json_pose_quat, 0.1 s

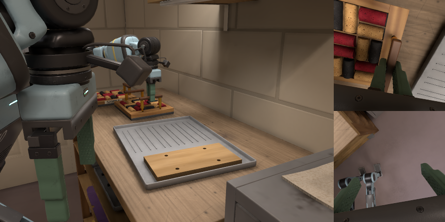R 403 -364 192, 0 0 -100, 0 -100 0, 110. L 469 443 81, 0 -1 -100, 42 -91 1, 13. Base. Camera 509 -666 369, 2 95 -30, 100 -3 -2
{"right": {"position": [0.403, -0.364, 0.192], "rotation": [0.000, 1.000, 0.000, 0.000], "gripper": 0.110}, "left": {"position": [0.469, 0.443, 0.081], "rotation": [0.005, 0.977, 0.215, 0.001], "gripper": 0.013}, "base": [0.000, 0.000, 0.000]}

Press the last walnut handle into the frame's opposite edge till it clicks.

{"left": {"position": [0.469, 0.443, 0.076], "gripper": 0.000}}
